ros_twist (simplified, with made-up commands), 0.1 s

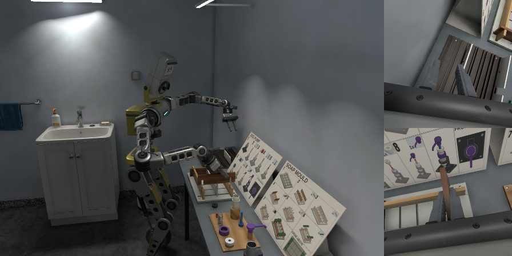R 516 -314 930, 63 24 -74, 35 -94 0, 9. L 537 268 1007, 33 -55 -76, -86 -51 0, 30. Base. Camera 572 -1724 1620, -16 94 -29, 99 17 0

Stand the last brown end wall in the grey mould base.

right_twist: {linear: {x: 0.001, y: -0.003, z: -0.034}, angular: {x: 0.00, y: 0.00, z: 0.00}}
right_gripper: {position: 0.000}
left_twist: {linear: {x: 0.000, y: 0.000, z: 0.000}, angular: {x: 0.00, y: 0.00, z: 0.00}}
left_gripper: {position: 0.030}
cmd_vel: {linear: {x: 0.000, y: 0.000}, angular: {z: 0.00}}
